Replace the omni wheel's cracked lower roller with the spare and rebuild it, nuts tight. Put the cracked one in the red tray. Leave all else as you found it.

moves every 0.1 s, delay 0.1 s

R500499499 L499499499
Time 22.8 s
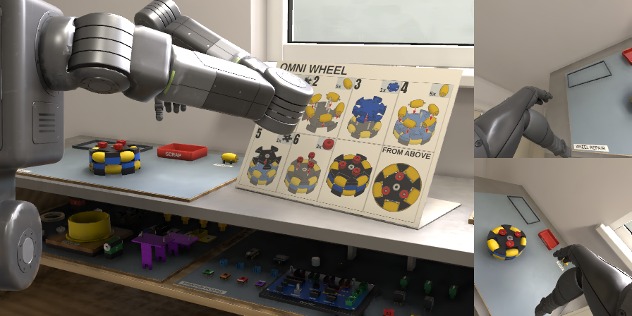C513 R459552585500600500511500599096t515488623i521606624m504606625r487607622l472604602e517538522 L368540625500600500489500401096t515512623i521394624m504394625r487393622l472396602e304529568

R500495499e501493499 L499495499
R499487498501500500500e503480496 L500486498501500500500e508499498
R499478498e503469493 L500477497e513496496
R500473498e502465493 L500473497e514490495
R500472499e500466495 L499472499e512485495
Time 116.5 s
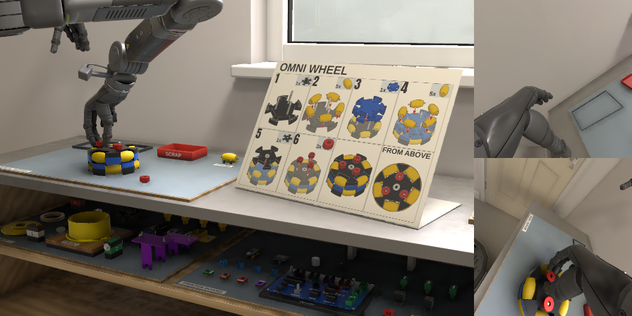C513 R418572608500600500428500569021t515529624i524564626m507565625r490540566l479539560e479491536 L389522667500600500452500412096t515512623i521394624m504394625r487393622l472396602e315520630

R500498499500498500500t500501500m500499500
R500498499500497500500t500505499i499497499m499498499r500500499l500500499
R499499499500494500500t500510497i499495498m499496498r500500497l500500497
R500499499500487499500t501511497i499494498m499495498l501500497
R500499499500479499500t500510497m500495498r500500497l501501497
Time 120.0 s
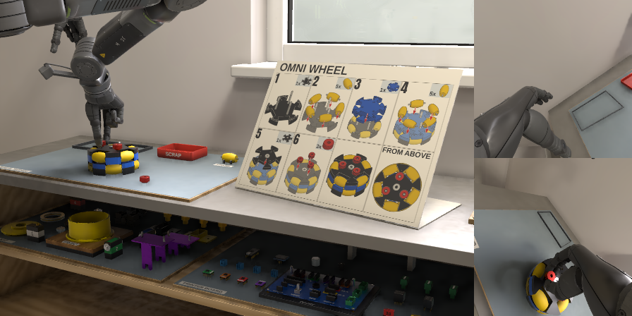C513 R418572608501600500499500600013t515532624i525559625m506561625r490542558l478541553e474485543 L389521667500600500452500412096t515512623i521394624m504394625r487393622l472396602e315520630

R500496499t501509497i498495498m500495498e504503495
R500495499t501508498m500496499l500500499e502500497
R500491500t501507499i499496499e500497498
R499490499t501506499i499497499m500497499l501500500e499494499
R499490499r500500501l501500501e501493498
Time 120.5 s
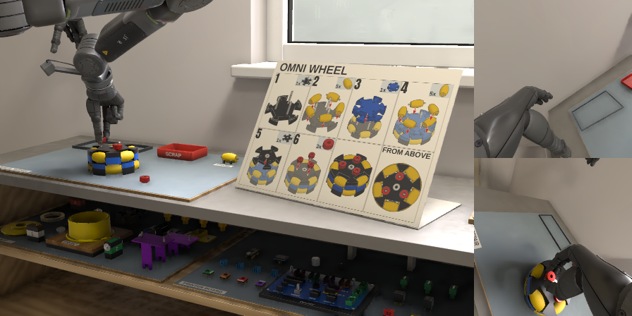C513 R418569608500600501498499600014t515531624i524559625m506561625r490543556l478542551e475485541 L389521667500600500452500412096t515512623i521394624m504394625r487393622l472396602e315520630

R499491499t501505499m500498499r500499501l501499502
R500491500t500504499i500498499r500499502l500499502
R500492499r500499502l500499502
R499495498t500504499i500498500r500499502l500499502
Rt501505499r500499502
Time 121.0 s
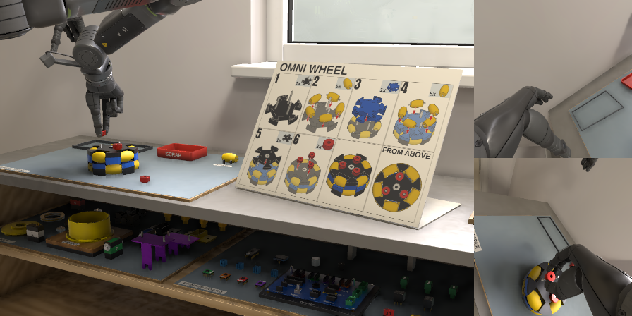C513 R418566608500600500498500600015t515531625i524560625m506562625r490542559l478540553e476482540 L389521667500600500452500412096t515512623i521394624m504394625r487393622l472396602e315520631

Rr500500501
hold
Rt500504499
R500499499t500503499m500498499r500500501l501500501
Rt500502499m500499499
Ri500499499r500499502l500500502
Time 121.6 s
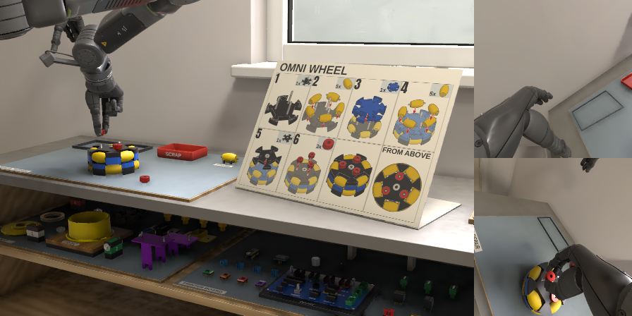C513 R418566608500600500498500600015t515531625i524560626m506562625r490541561l478540555e476482540 L389522667500600500452500412096t515512623i521394624m504394625r487393622l472396602e315520631

Rt500504499
Rt501507498i499497499m500497499
R500499499500501500500t501511498i499495499m500495499r500501498l501501498
R504499497500507500500t501510497r500500497
R509499494500515500500m500495498r500500497l501501498
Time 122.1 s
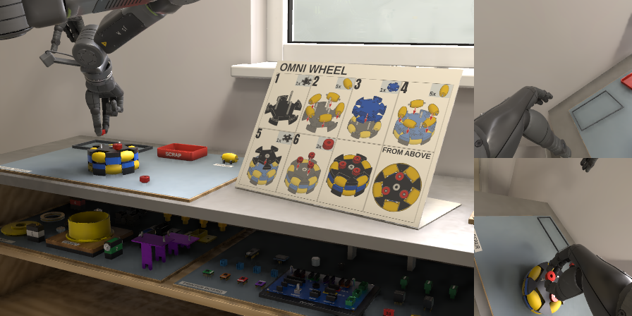C513 R418566608500600500498500600014t515531624i524560626m506562625r490541562l478540556e476482540 L389522667500600500452500412096t515512623i521394624m504394625r487393622l472396602e315520631

R517499490500526500500t501508498m500496498r500500497l500500498
R524499486500536500500t500506499i499496499l500500498
R528500484500542500500r500501498e500505502
R529500484500545500500t501507498l500501499
R529499484500546499500t501507498m500497499r499501499
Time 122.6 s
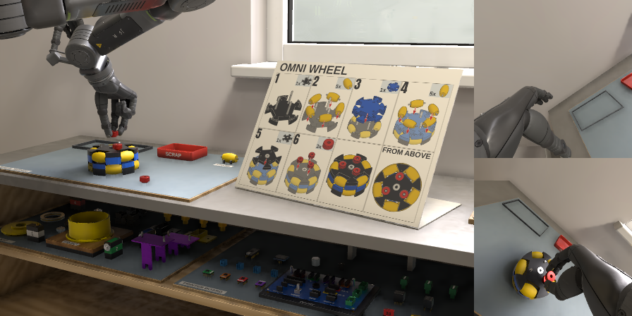C513 R428566602499600500547500588014t515531624i524559626m506561625r490541558l479541553e477485539 L389521667500600500452500412096t515512623i521394624m504394625r487393622l472396602e315520630

R528500483499545499500t501505499i499498499m500498500r499501500
R529499483499546499500r500500502l500499501
R529500483499546500500t500504499l501499502
R528500484500546500500m500498499r500499502e499507502
R526503485500546500500t500503499r500500502l501499502e498506503
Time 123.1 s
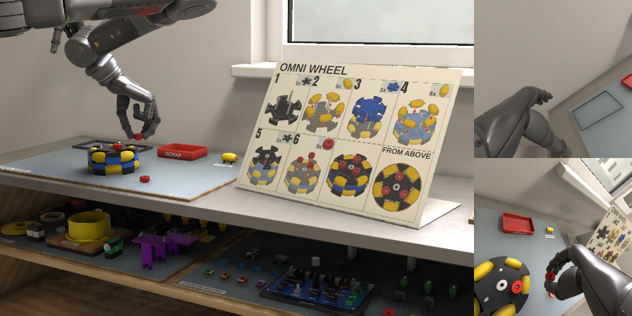C513 R444566594500600500597500524015t515531624i524560626m506562626r490542559l478541553e476490541 L389522667500600500452500412096t515512623i521394624m504394625r487393622l472396602e315520630

R519511489499545499500i500498499r500500502e493504512
R511520493499545500500t501506499i500497499m500497499e489504518
R505526497499545500500t501510498i499496499m500496499r500500499l500501499e487510520
R501529499500545500500t502513496i499494498m500494497r500500497l500501498e488520517
R499530499500540500500t501511497m500495498
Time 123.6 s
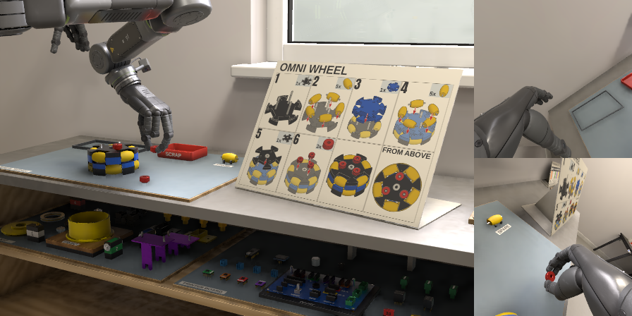C513 R453574589500600500583500445014t515531624i524559625m506562626r490541561l479540555e472493547 L389521667500600500452500412096t515512623i521394624m504394625r487393622l472396602e315520630

R500525499500533500500t501507498i499496499m500496498r500501497l500501498
R500517499500521500500
R500511499501510500500t501506499m500497499
R499506499t500505499i499497499r499500500
R500503499t500504499i500498499m500498499r500500502l500499501
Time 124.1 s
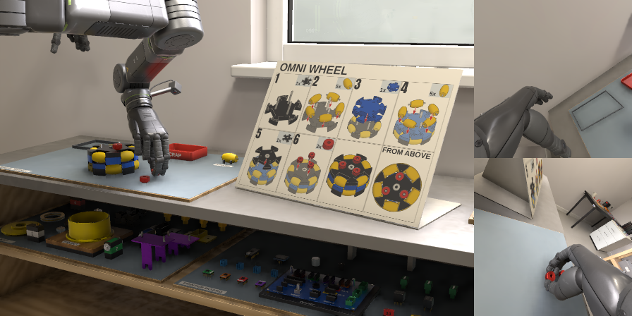C513 R453586589500600500546500411014t515531624i524559626m506562625r490542557l478542552e469503550 L389522667500600500452500412096t515512623i521394624m504394625r487393622l472396602e315520630

R500500500500500500500r500499502l500499502
Rr500499502
hold
Rt501507498i499497499m500497499
Rt501506498
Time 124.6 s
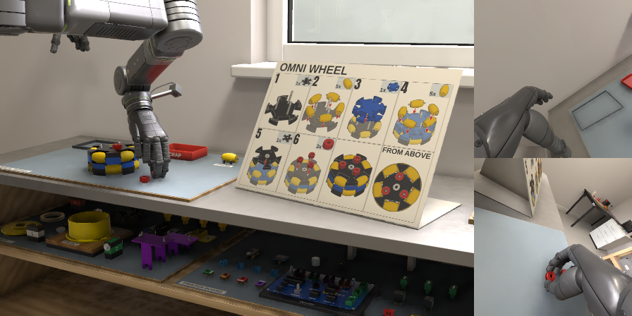C513 R453587589500600500545500411015t515531624i524560625m506562625r490541559l478541554e469504550 L389522667500600500452500412096t515512623i521394624m504394625r487393622l472396602e315520630

Rt500502500i500499500m500499500
Rt500499500i500501500m500501500
Rt500498500
Rt500498500i500502500m500502500
Rt500497500i500503500m500503500
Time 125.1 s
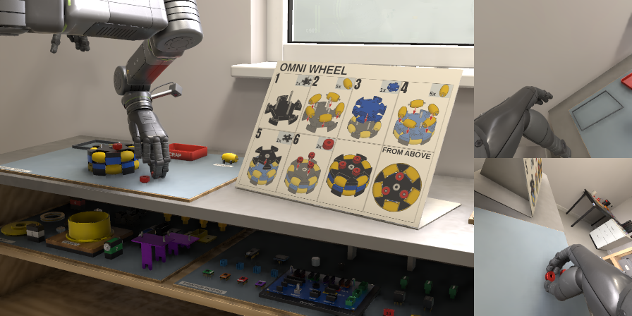C513 R453587589500600500545500411017t515530624i524561625m506563625r490541559l478541554e469504550 L389522667500600500452500412096t515512623i521394624m504394625r487393622l472396602e315520630

Rt500495500i500508500m500506500r500500501l500500501
Rr500499503l500500502
Rr500498503
Rr500499503l500500502
Rr500500502
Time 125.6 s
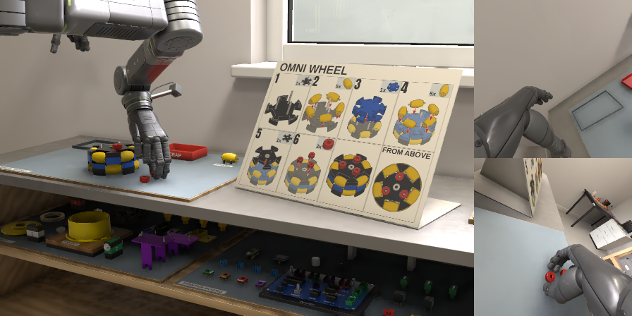C513 R453587589500600500545500411029t515524624i524569625m507569625r490540562l478541556e469504550 L389522667500600500452500412096t515512623i521394624m504394625r487393622l472396602e315520630

Rr500500502l500500502
Rr500500502
Rl501500501
Rr500501501l501499502
R499498499t500499500i500502500m500502500
R499494499l500499501
R500487499
R500477499
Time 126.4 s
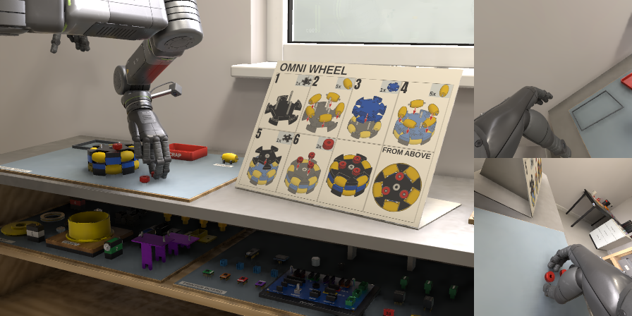C513 R453586589500600500545500411032t515523624i524570625m507571625r490540566l478539560e469503550 L389522667500600500452500412096t515512623i521394624m504394625r487393622l472396602e315520630

R499470499e502478499
R500465499l501500500e501471500
R499465499500502500500e500473500
R497471501499509500500e496477504
R494478503499518500500e495482504
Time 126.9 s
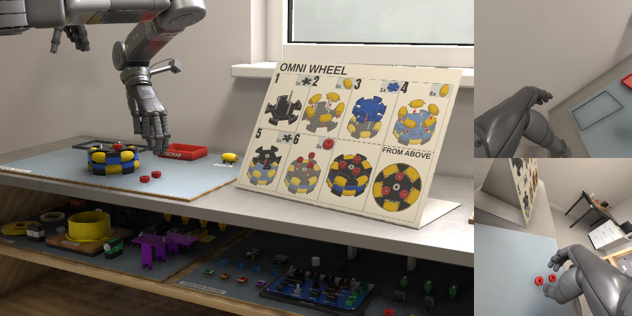C513 R453571589500600501545501410033t515523624i524571625m507571625r490540566l479539559e471492549 L389522667500600500452500412096t515512623i521394624m504394625r487393622l472396602e315520630

R490487505500529500500
R487494507500539500500
R486499507500544500500
R485500507500545500500
R486499507500544500500
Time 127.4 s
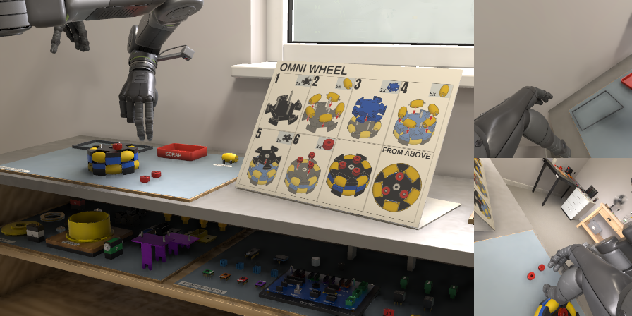C513 R447565592500600500489500401033t515523624i524571625m507571625r490540566l479539559e469490551 L389522667500600500452500412096t515512623i521394624m504394625r487393622l472396602e315520630

R485499507501545500500
R485499507501545500500
R485499507501545501500
R486499507501545501500
R486499507501546500500
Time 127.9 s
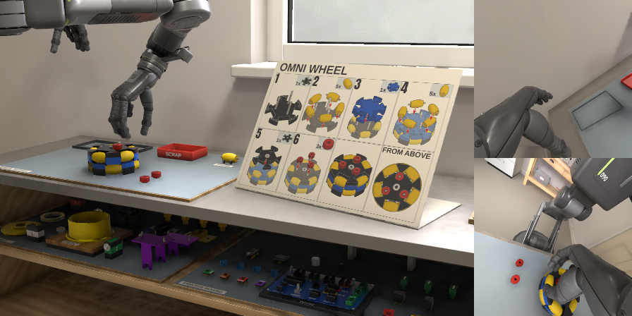C513 R439565597501600500420500440033t515523624i524571625m507571625r490540566l479539559e474494544 L389522667500600500452500412096t515512623i521394624m504394625r487393622l472396602e315520630

R485499507501545500500
R485499507501545500500
R486500507501545500500
R487499506501541501500
R489499504501530501500
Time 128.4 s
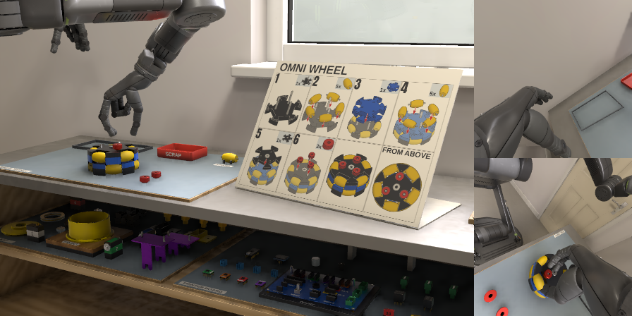C513 R432565601501600499402501519033t515523624i524571625m507571625r490540566l479539559e481492532 L389522667500600500452500412096t515512623i521394624m504394625r487393622l472396602e315520630

R492498502501520500500
R496499501501510500500
R498499500501504500500
hold
R499499499500501499500
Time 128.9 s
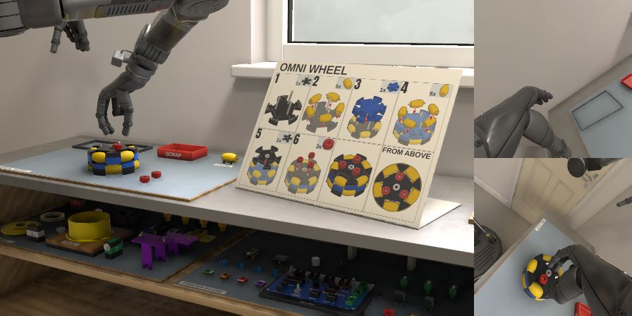C513 R429565603500600500413500550033t515523624i524571625m507571625r490540566l479539559e482487528 L389522667500600500452500412096t515512623i521394624m504394625r487393622l472396602e315520630

hold
hold
hold
R500503500
R500508500
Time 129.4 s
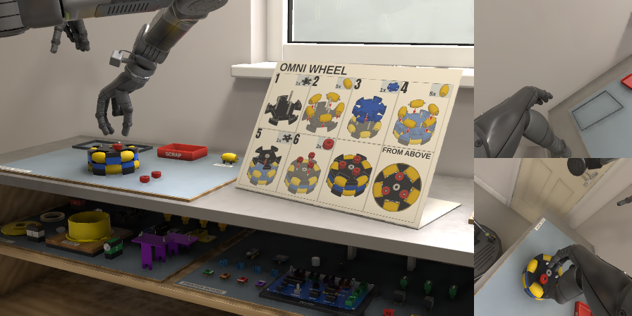C513 R429565603500600500414500551033t515523624i524571625m507571625r490540566l479539559e482487528 L389522667500600500452500412096t515512623i521394624m504394625r487393622l472396602e315520630

R499513500
R499515499
R499512499
R500507499
hold
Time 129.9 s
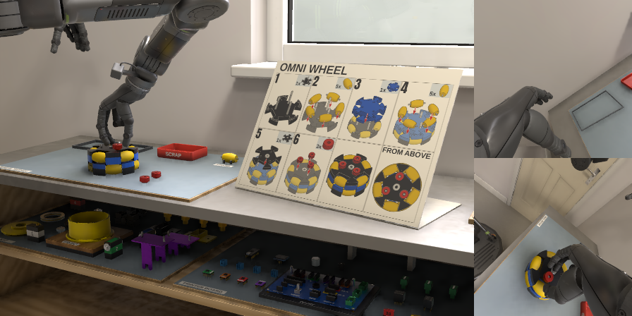C513 R429572603500600500414500551033t515523624i524571625m507571625r490540566l479539559e481490530 L389522667500600500452500412096t515512623i521394624m504394625r487393622l472396602e315520630

hold
hold
Rt500505500i500495500m500495500
R499499500500499500500
Rt500505500i500495500m500494500
R499499499500498500500t500504500i500495500m500494500
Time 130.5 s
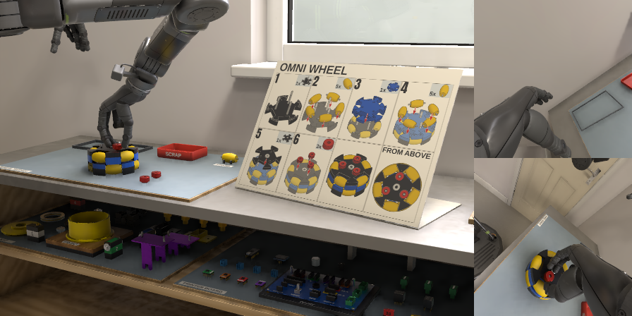C513 R429572603500600500413500550024t515527624i524566625m507567626r490540566l479539559e481491530 L389522667500600500452500412096t515512623i521394624m504394625r487393622l472396602e315520630

Rt500504500i500495500m500495500
R499498499500498500500t500504500
R499498499500497500500t501504499i499498499m500498499
R499499499500494500500t501509497i499496498m499495497r500500497l500500498
R499499500500487500500t501513496i499494498m499493497
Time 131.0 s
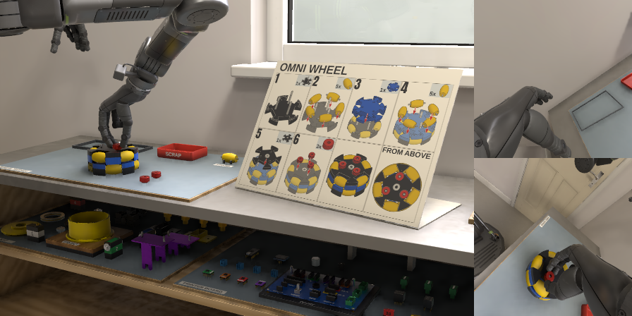C513 R429572603500600500411500546016t515531624i524562625m507562626r490540566l479539559e481492530 L389522667500600500452500412096t515512623i521394624m504394625r487393622l472396602e315520630

R499499500500478500500r500500497l501500497
R499498500500468500500t500513496i499494498r500500497
R499499499500460500500l501500498
R499499500500452500500r500500497l500500498e479508536
R499499500500447500500t500512496l500500498
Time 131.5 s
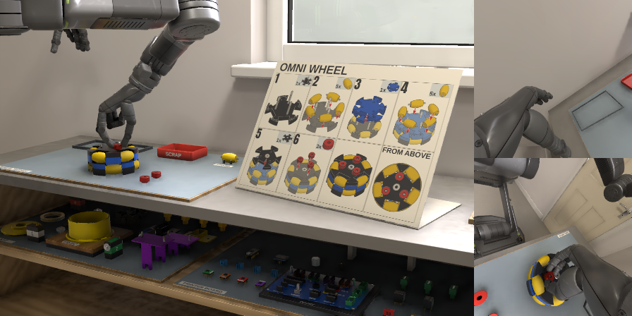C513 R429572603500600500400500494014t516532624i523561625m506561625r490540561l479539556e478497538 L389522667500600500452500412096t515512623i521394624m504394625r487393622l472396602e315520630

R499498500500445500500r500501497l500500498
R499499499500445500500
R499499499500444499500t499512496r500501498l500501498
R499499499500444499500
R499498499500445499500
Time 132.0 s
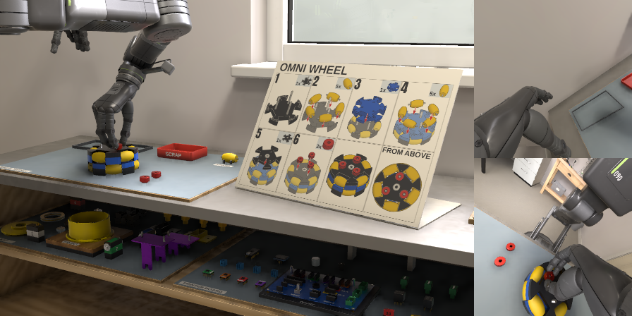C513 R429572603499600501451500413014t515532624i523561625m506561625r490541558l479540552e463499557 L389522667500600500452500412096t515512623i521394624m504394625r487393622l472396602e315520630

R499498499500445499500r499501499l500501499e476490521
R499499499500444499500
R499499499500444499500
R499499499501444499500
R500499499501444499500
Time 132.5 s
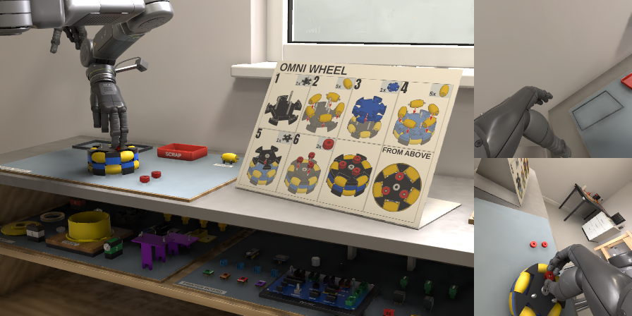C513 R428572603499600500547500412014t516532624i524562625m506561625r490542556l478541551e453495566 L388522667500600500452500412096t515512623i521394624m504394625r487393622l472396602e315520630

R500499499501444499500
R500499499501444499500e504478495
R500499499500444500500
R500499499500445500500e520491483
R500499499500445500500
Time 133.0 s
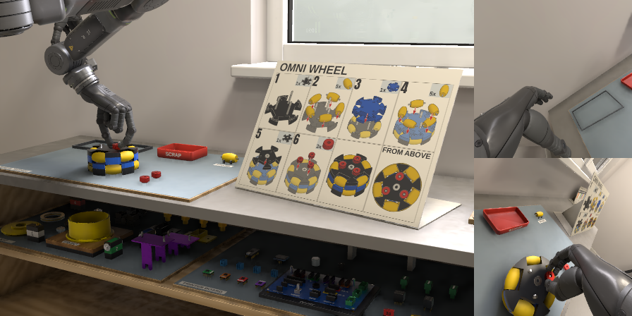C513 R428572603500600500600500494014t515532624i523562625m506561625r490542556l478541551e454485564 L388521667500600500452500412096t515512623i521394624m504394625r487393622l472396602e315520630

R501499499500446500500t499511497r500501499
R501499499500445500500
R500499498501445500500e530493464
R500499498501444501500e538510452
R500499499500446501500e540520446
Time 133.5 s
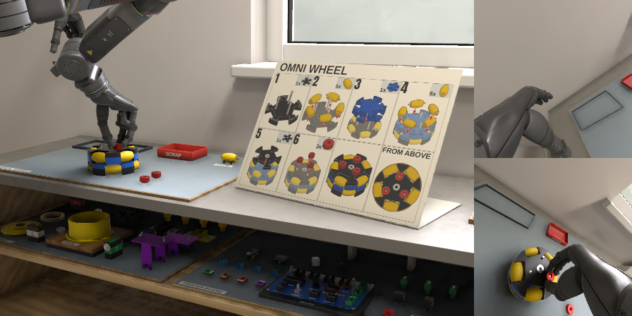C513 R428572603500600500558500581014t514532624i523561625m506561625r490543556l478541551e468480550 L388521667500600500452500412096t515512623i521394624m504394625r487393622l472396602e315520630

R501499499500450500500e532523450
R501499499501455500500e520516462
R501499500501463501500e511508475
R500499500500472501500
R500499500500485501500
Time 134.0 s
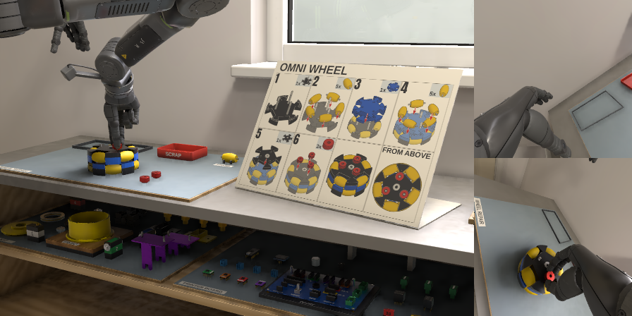C513 R429572602501600500481500598014t514532624i523561625m506561625r490543556l478541551e482488529 L389522667500600500452500412096t515512623i521394624m504394625r487393622l472396602e315520630

hold
R500499500
Rt500508498i500497500m501496499
hold
Rm500496498
Rt500504499i499498499m500498499
R500500500500501500500t500501500i500500499m499500500
Rt500499500i500501500m500501500
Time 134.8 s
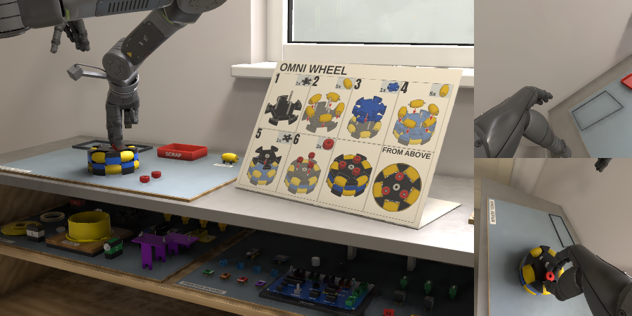C513 R429572603500600500473500596015t514531624i524561625m506561625r490543556l478541551e482486528 L389522667500600500452500412096t515512623i521394624m504394625r487393622l472396602e315520630

R500499499500502500500t499499500i500502500m500502500
R499498499500504500500t499498500i500503500m500503500
R499498499500505500500t500498500i500503500m500503500
R499498499500510500500t501495500i500506500m500507500r500500503l500499502
R499498499500518500500r500499504l501498505
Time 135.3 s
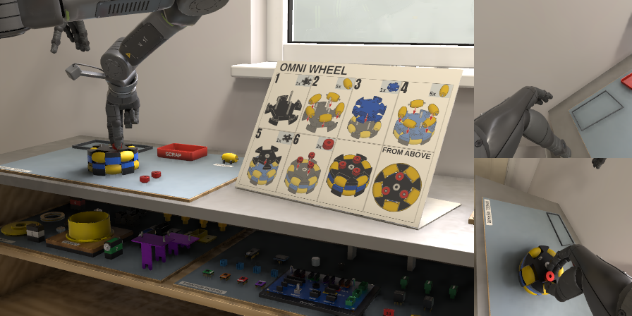C513 R429572603500600500478500598021t514528624i524564625m506564625r490543556l478541551e482487528 L389522667500600500452500412096t515512623i521394624m504394625r487393622l472396602e315520630

R499498499500527499500r500498507
R499498499500536499500
R498498499501545500500r500501503l500500502
R498498500501551500500r500500502l500500502
R498498500500554499500r500500502
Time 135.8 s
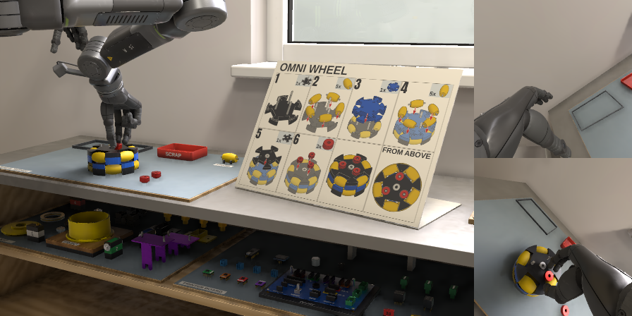C513 R429571602499600500533500594030t515524624i524569625m506570625r490541563l479539556e480495533 L389521667500600500452500412096t515512623i521394624m504394625r487393622l472396602e315520630

R499499500499554499500r500499502l500500502
R499499500499555499500e469512541
R499500499499555500500e467493540
R498499499499555499500e465477539
R499498500499555499500e465472534
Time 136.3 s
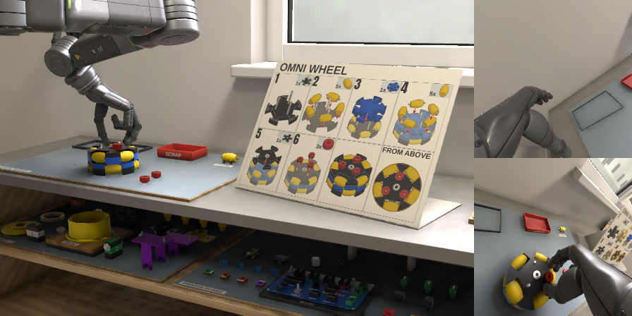C513 R428571603499600500597501524030t515524624i524569625m506570625r490540566l478539559e466501554 L389521667500600500452500412096t515512623i521394624m504394625r487393622l472396602e315520630

R500498500500556499500e473486524
R500498500500556500500e482500515
R500499499499555501500e487503510
R501498500500554501500
R501499500500554500500
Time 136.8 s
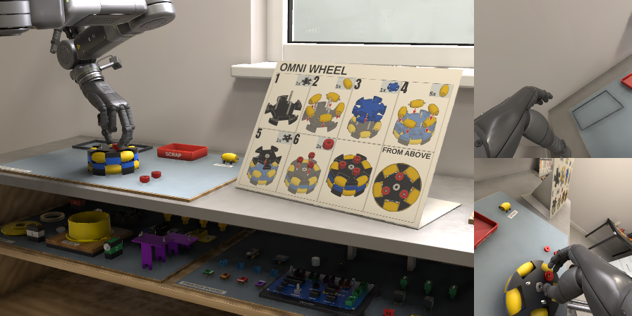C513 R428571603500600500572500430030t515524624i524569625m506570625r490540566l478539559e454495565 L388522667500600500452500412096t515512623i521394624m504394625r487393622l472396602e315520630

R501500499500555500500
R501499499500556500500
R501499498501555500500
R501500498501555500500
R501500499501554500500e525504476
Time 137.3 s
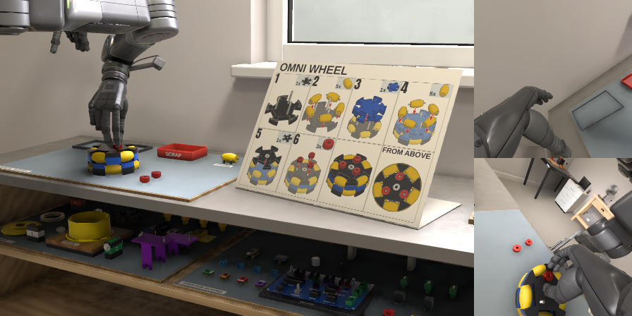C513 R429571603501600500480500402030t515524624i524569625m506570625r490540566l478539559e458501562 L388522667500600500452500412096t515512623i521394624m504394625r487393622l472396602e315520630

R501500499500554501500
R501500498500555501500e531507463
R500501498501555500500
R500500498501555500500
R500500498501552500500
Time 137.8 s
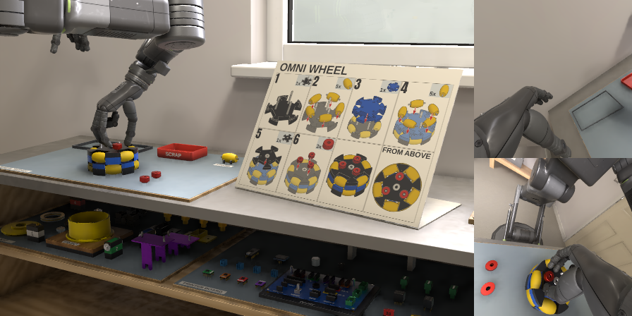C513 R429572603501600499407500464030t515524624i524569625m506570625r490540566l478539559e473504545 L389522667500600500452500412096t515512623i521394624m504394625r487393622l472396602e315520630

R499500498501548500500
R498500499501541500500
R498499499502533500500
R498499499501521500500
hold
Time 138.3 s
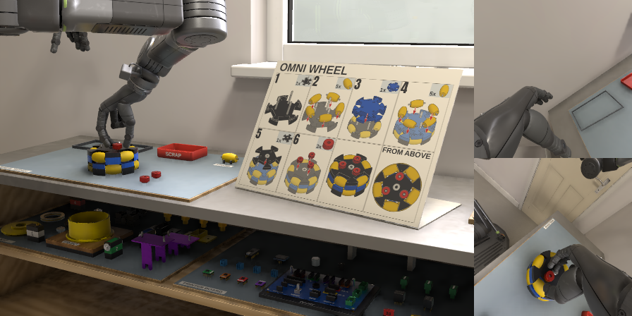C513 R429572603500600500410500543030t515524624i524569625m506570625r490540566l478539559e482500528 L389521667500600500452500412096t515512623i521394624m504394625r487393622l472396602e315520630

R499499500501502500500
R500499500501500500500
hold
R499499499t500505500i500496500m500495500
hold
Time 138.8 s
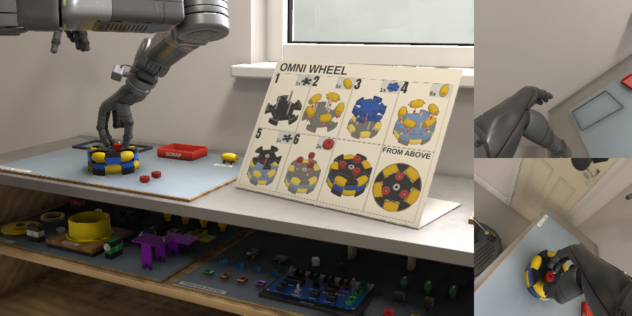C513 R429572603500600500414500551030t515524624i524569625m506570625r490540566l478539559e483499527 L389522667500600500452500412096t515512623i521394624m504394625r487393622l472396602e315520630

R499499499500499500500t500505500m500495500
Rt500504500i500496500m500495500
R500499499500498500500t500504500m500496500
Rt500499500i500496500
R499499499500497500500t501503499i500501500m500499499
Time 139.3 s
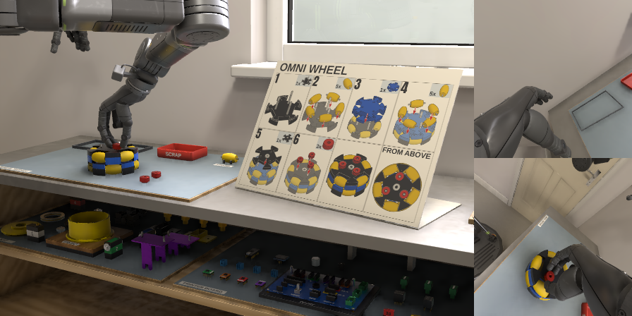C513 R429572603500600500413500549017t515530625i524563625m506562626r490540566l478539559e483500527 L389522667500600500452500412096t515512623i521394624m504394625r487393622l472396602e315520630

R499499499500496500500t501508497i499499499m500497498r500500498l501500498
R499499499500491500500t501510497i499498499m500496498r500500497
R499499500500483500500t500507499l501501497
R499499500500473499500t500507499m500496499r500500497
R499499499500464499500t500508498i500496499r500500497l500500498
